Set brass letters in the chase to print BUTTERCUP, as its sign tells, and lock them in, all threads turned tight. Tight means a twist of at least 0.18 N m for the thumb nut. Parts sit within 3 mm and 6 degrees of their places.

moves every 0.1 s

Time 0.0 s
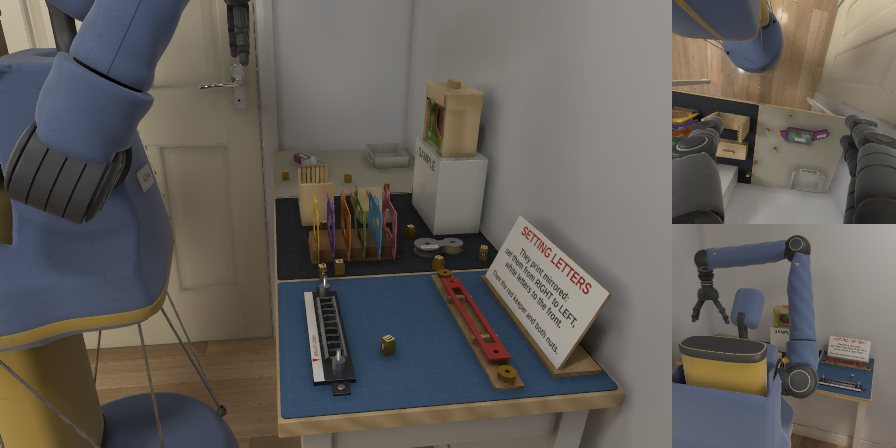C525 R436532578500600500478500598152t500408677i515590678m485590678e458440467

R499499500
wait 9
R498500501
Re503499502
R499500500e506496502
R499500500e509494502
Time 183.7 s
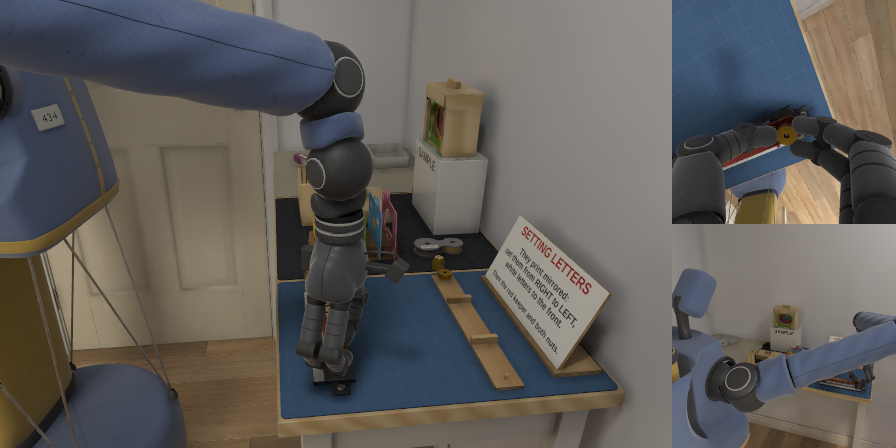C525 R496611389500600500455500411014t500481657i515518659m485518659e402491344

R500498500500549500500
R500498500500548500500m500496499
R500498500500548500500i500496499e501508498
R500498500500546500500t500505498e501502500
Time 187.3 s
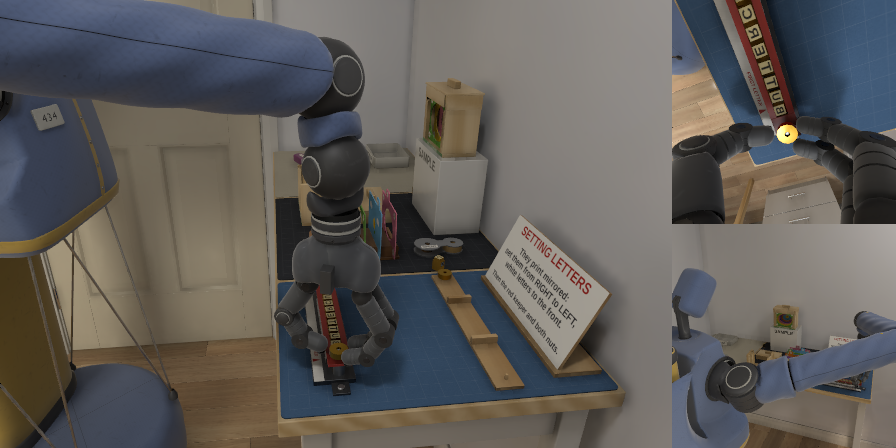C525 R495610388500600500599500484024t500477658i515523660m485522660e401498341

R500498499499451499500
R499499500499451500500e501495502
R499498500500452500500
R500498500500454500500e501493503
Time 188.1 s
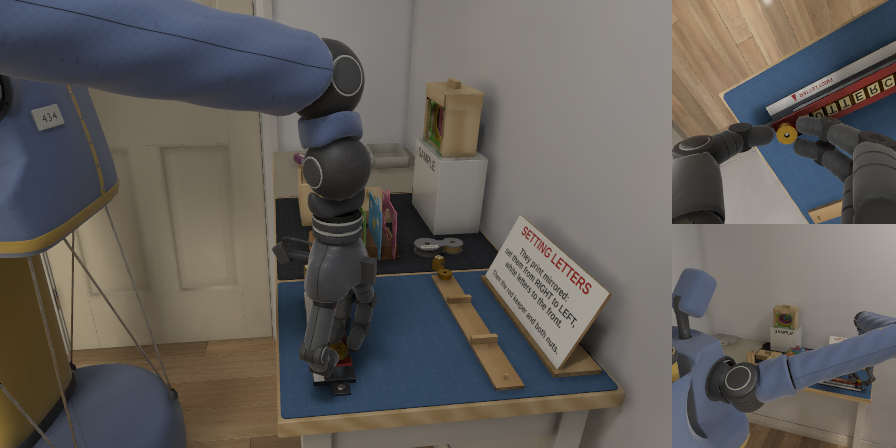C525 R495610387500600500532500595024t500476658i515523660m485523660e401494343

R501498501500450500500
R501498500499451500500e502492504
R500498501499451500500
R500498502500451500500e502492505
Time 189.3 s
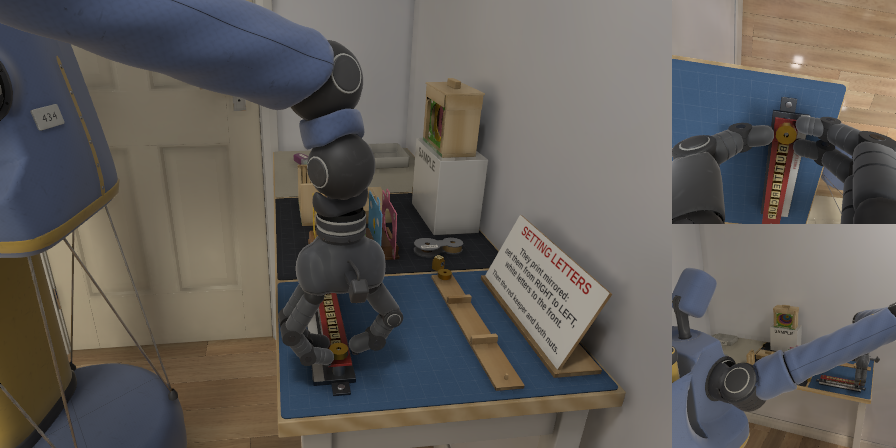C525 R496610388500600500404500471024t500476658i515523660m485523660e402480350

R498498503499450500500
R498498502499451500500e503490507
R498499502500451500500
R498499502500450500500e501498502
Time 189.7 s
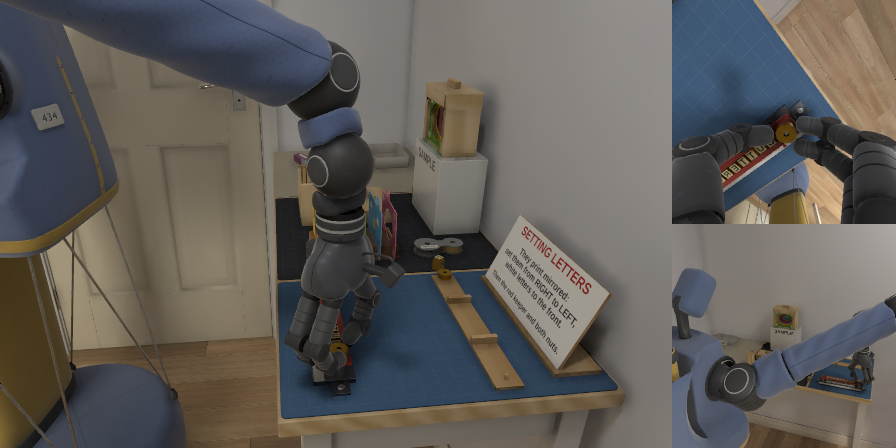C525 R496610389500600500448500415024t500476658i515523660m485523660e403475353

R498499501500451500500t500501500i500499499m500499499e500503499
R498499501500451500500t500503499i500497499m500497499e500504498
R498499501500453500500t500501500i500499500m500499500e501506497
R498499501500459500500t500502499i500498499m500498499e500517490
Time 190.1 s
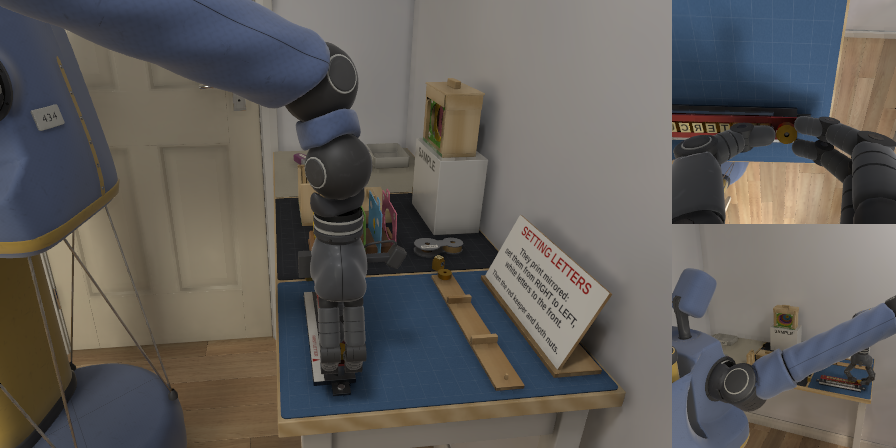C525 R495610389500600500516500401021t500478658i515521660m485521660e403476353

R499499501500471500500t500503501i500496501m500496501e499527485
R499500501500492500500m500495500e499529485
R499499501500511500500t500503501i500496501e500525488
R500498501500529500500t500500499i500500499m500500499
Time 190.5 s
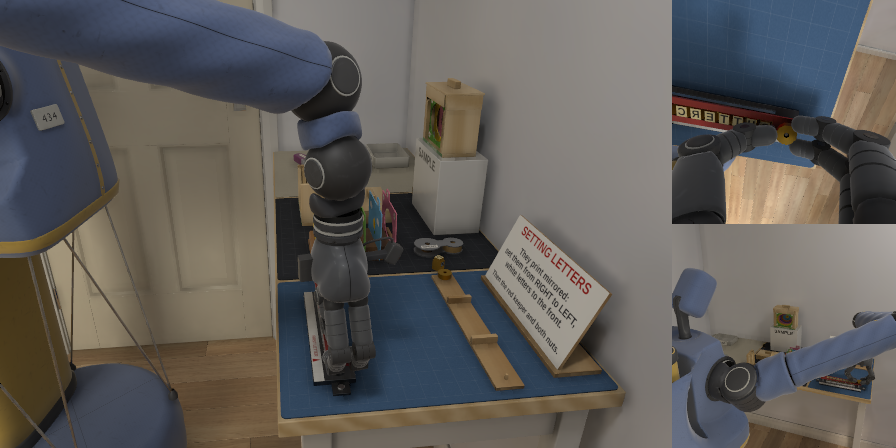C525 R495610389500600500520500402015t500481659i515518661m485518660e402486347

R500499502500541500500t500502498i500499498m500499498
R500499501500547500500t500504497i500497498m500497498
R500498500500548500500i500497498e502511497
R500498500500549500500t500505499i500496499m500495499
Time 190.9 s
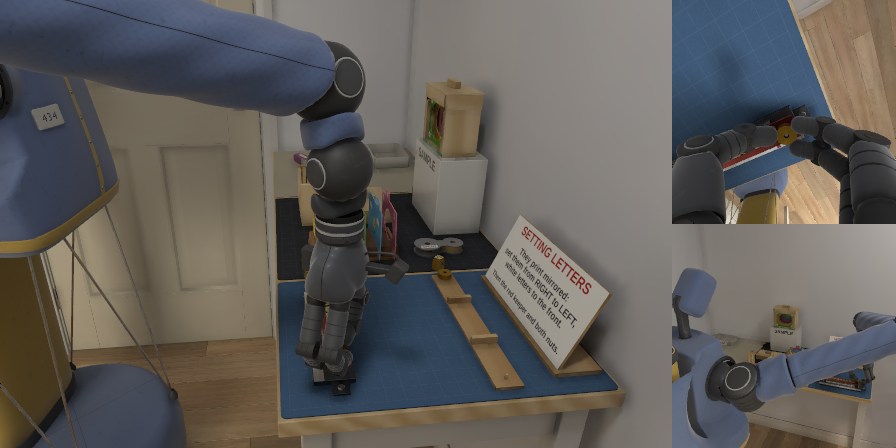C525 R496610389500600500461500408014t500481657i515517659m485518659e402491345

R500498501500549500500t500505498
R500498500500548500500e502510498
R500498500500546500500t500505498i500496498m500495498
R499498500500546500500e501503500
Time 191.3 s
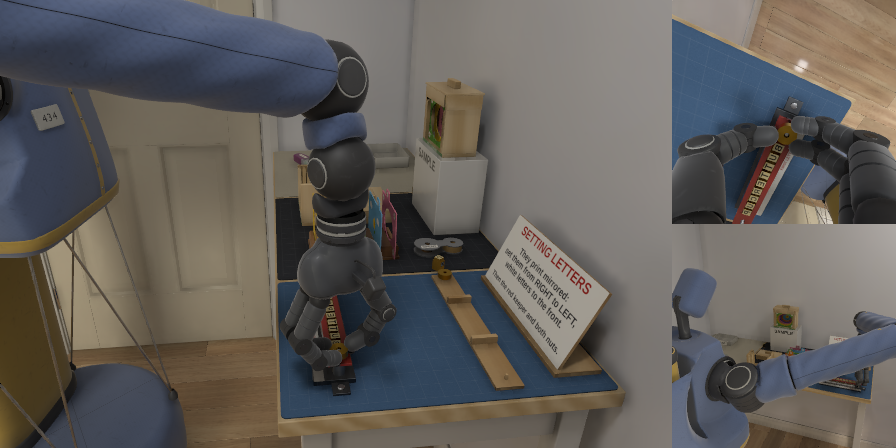C525 R496610388500600500407500463013t500482658i515517659m485517660e402495343

R499498499500547500500
R499498499500549500500e501505499
R499498499500549500500
R499498500500549500500
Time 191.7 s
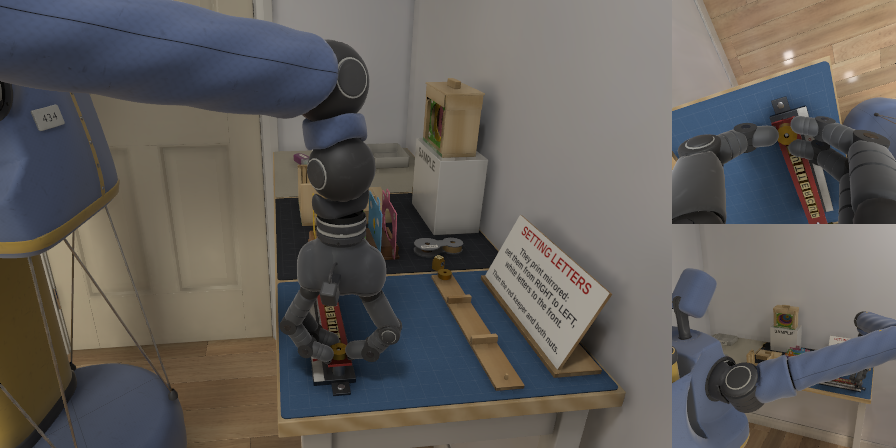C525 R496610388500600500406500533013t500482658i515517659m485517660e402496343

R498498500500549500500e501510497
R498498500500549500500i500497499
R498498500500549500500m500496498e500509497
R497498500500549500500t500504498
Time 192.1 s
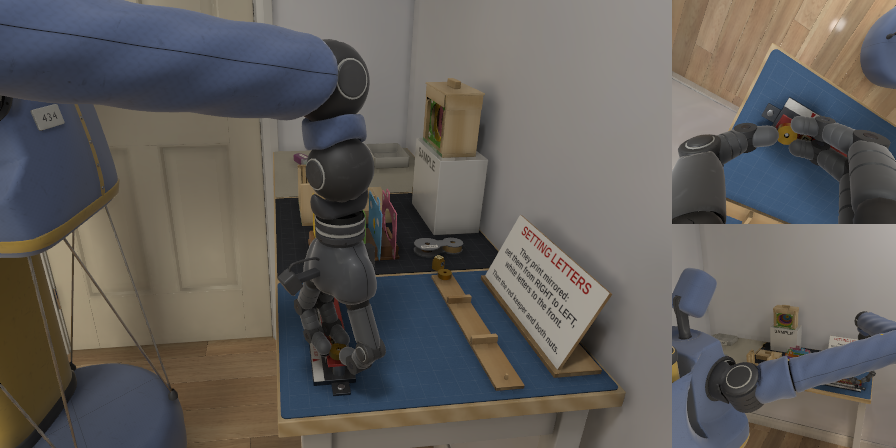C525 R496610387500600500452500588013t500482658i515517660m485517660e401500341

R497498500500549500500e500508498
R497498501500549500500
R497498501501549500500e499508497
R498498501501549500500
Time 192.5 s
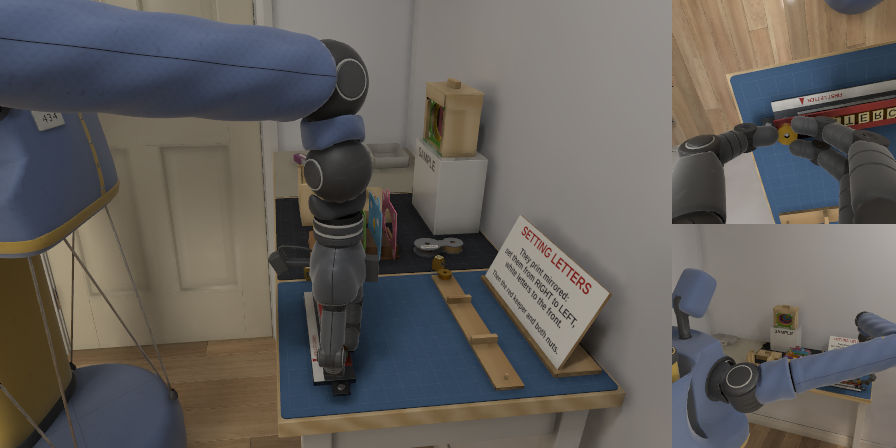C525 R495610387500600500522500598013t500482658i515517660m485517660e401502340

R498498501500550500500e500507498
R498498502500549500500
R498498502500549500500
R498498502500549500500e500507498
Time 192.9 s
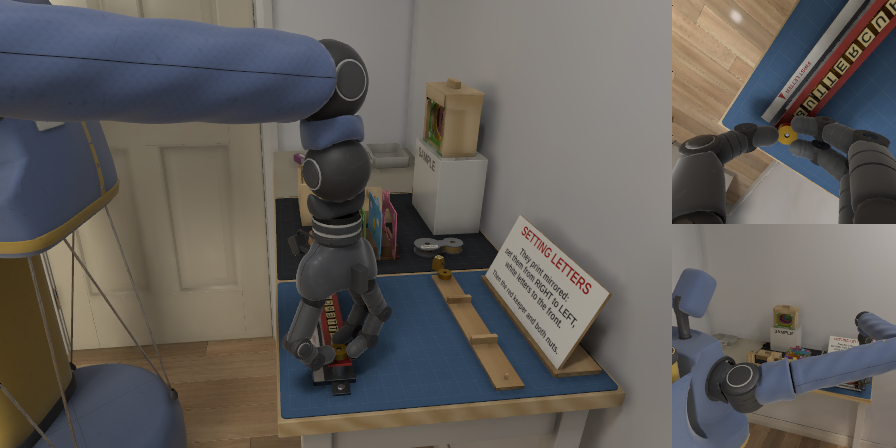C525 R495610387500600500582500558013t500482658i515517660m485517660e401505339

R498498502500549499500
R499498502500549499500e499505498
R499498502501549500500
R499498502501550500500
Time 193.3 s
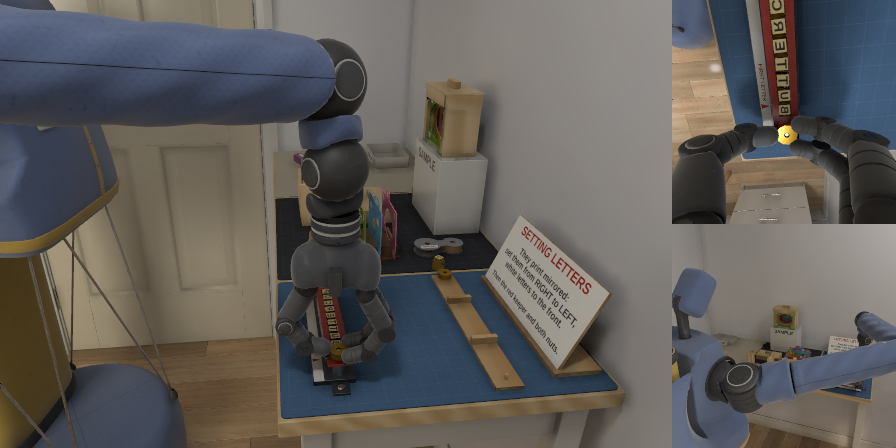C525 R495610388500600500599500489013t500482658i515517660m485517660e401507339

R499498502500546500500t500502499i500498499m500497499e501502500
R499498502500538500500t500501500i500499500m500499500e501489503
R499498502500527500500t500499500i500501500m500501500e501486504
R499498501500513500500t500498500i500502500m500502500
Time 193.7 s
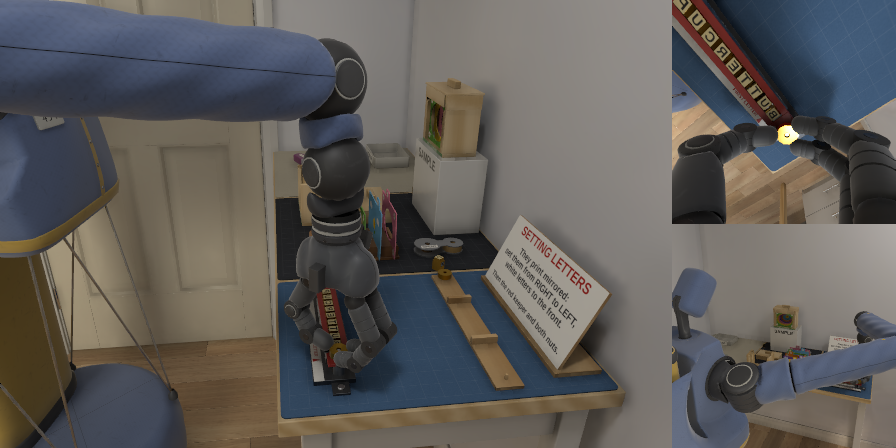C525 R495610388500600500583500445014t500482658i515518660m485518661e401504340

hold
hold
Ri500501500
R499498501500496499500t500497500i500504500m500503500e500494502
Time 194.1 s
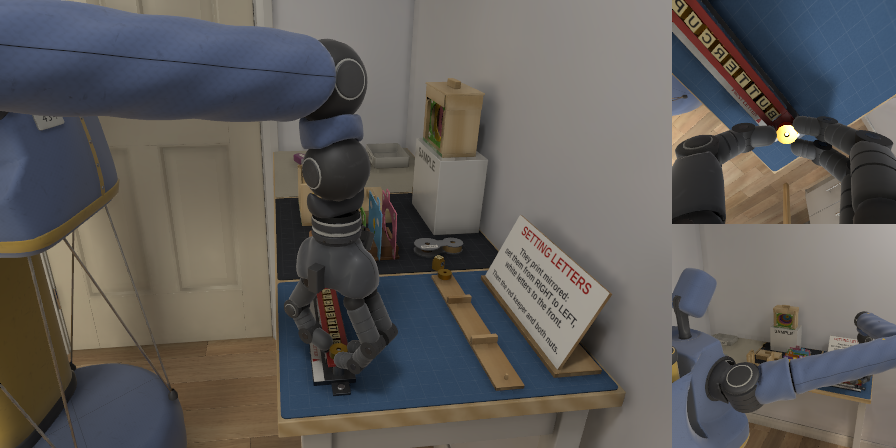C525 R495610388500600500582500443017t500480658i515520660m485519660e401504340

R499497501500485500500e501485505
R499495501500472500500i500504500e501485505
R499496500500461500500i500501500e499491502
R499498499500454500500t500499500e499495501
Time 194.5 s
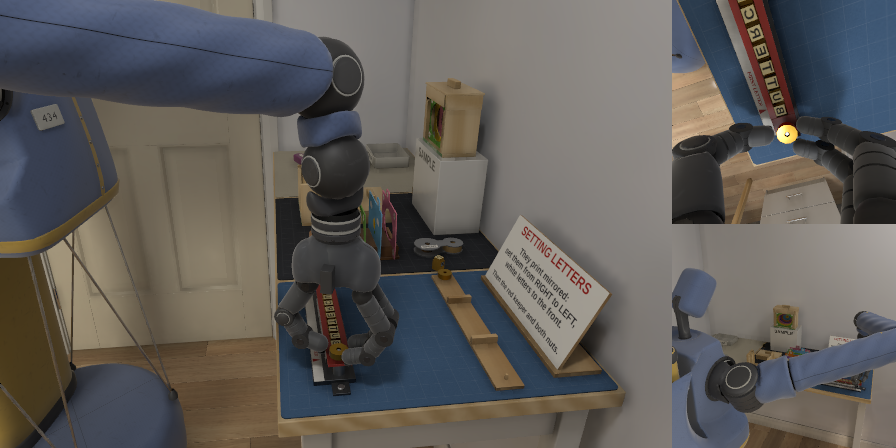C525 R495610388500600500597500477023t500477658i515524660m485522660e400498341

R499498499499452500500i500499500
R499498500499451500500e501495502
R499498500500451500500
R500498500500453500500e501494503
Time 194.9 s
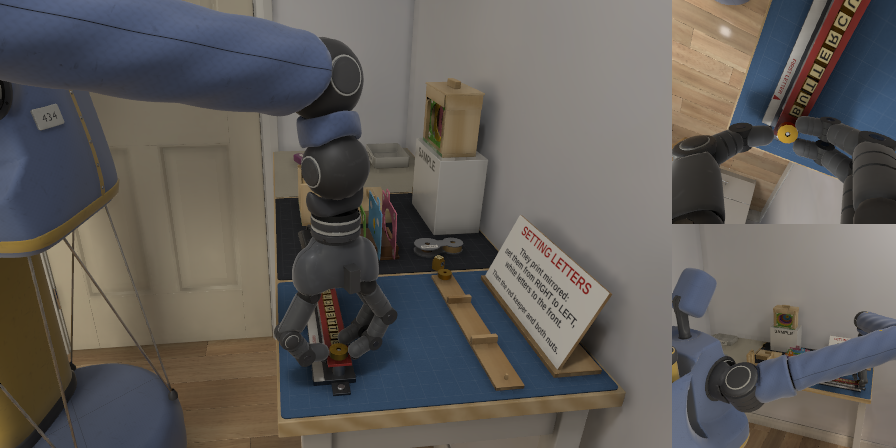C525 R495610387500600500584500554023t500477658i515523660m485522660e400495342

R500498500500455500500
R500498500499454500500
R501498500500452499500
R501499500500451500500
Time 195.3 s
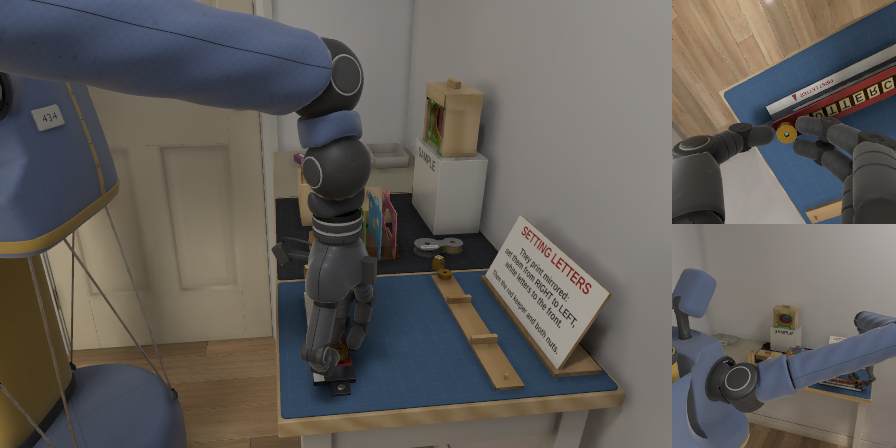C525 R495610387500600500530499595023t500477658i515523660m485522660e400493343

R500499500499451500500
R500498501499451500500e503493504
R500498502500452500500
R501498502500452500500e503492505
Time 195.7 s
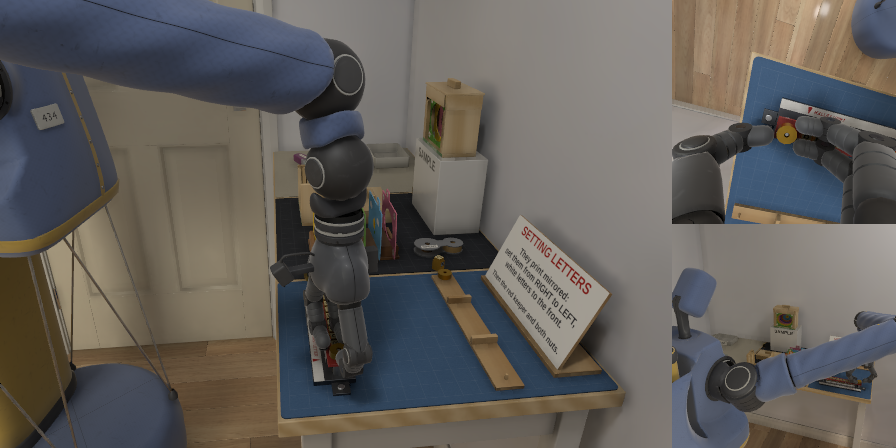C525 R496610387500600500460500592023t500477658i515523660m485522660e401490344

R501498502500451500500
R500497502499451499500e503489507
R500498502499451499500
R499498502500451500500
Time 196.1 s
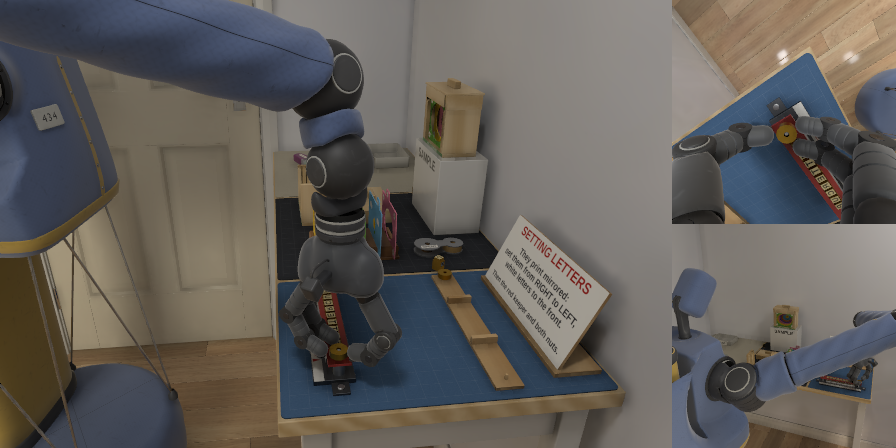C525 R496610387500600500413500550023t500477658i515523660m485522660e402485347

R499499502500451500500e504493506
R500499502500450500500
R499498503499450500500
R499498503499449500500e503489508
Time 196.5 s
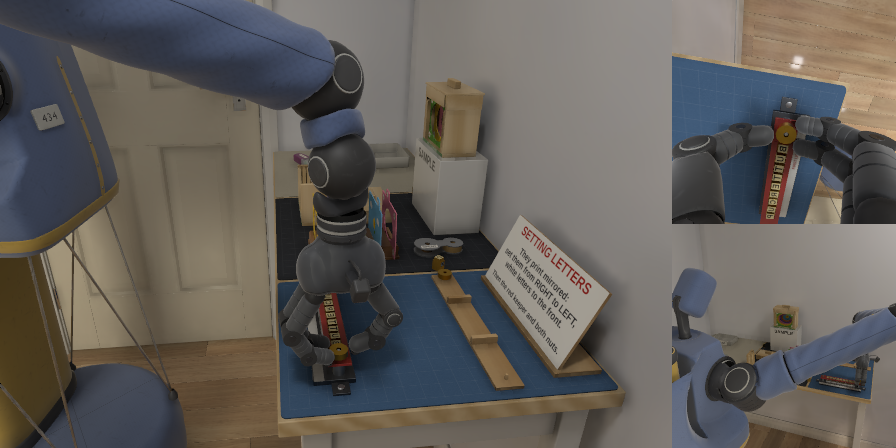C525 R496610388500600500402500478023t500477658i515523660m485522660e403481350

R498498503500449500500
R498498502500450500500e502489507
R498498501500450499500
R498499502500451500500m500499500e502499502
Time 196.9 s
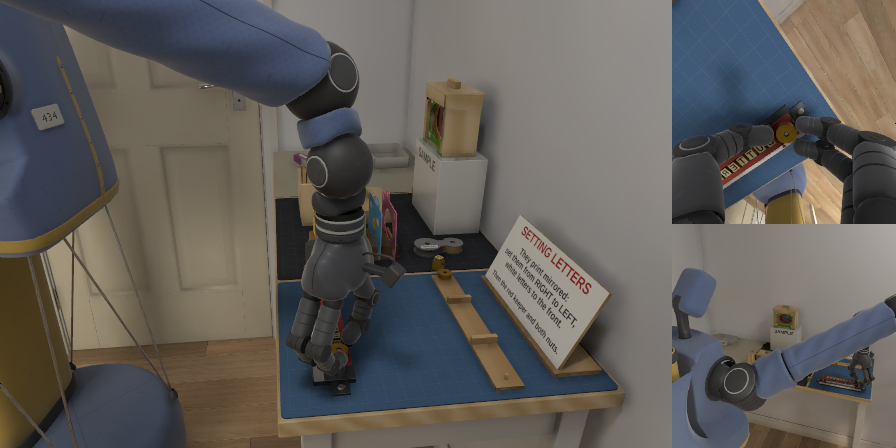C525 R496610389500600500451500413023t500477658i515523660m485522660e403475353

R498499502499451500500t500502500i500498500m500498499e502504499
R498500501500451500500t500501501m500499500e501505498
R498500501500456500500t500503499i500497499m500497499e500510494
R498500501500464500500t500502500i500497500m500497500e498522487
